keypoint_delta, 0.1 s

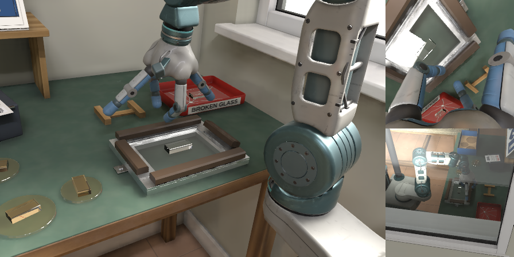R -39 327 691, -12 99 12, -53 -17 83, 33, tips 0 -26 157, 124 0 138, 0 26 156, -124 0 138. Camera 1203, 4 47 88, 100 -8 0

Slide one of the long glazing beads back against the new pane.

R495504506507500491502501499t500498501i501500500m500502501r500500500
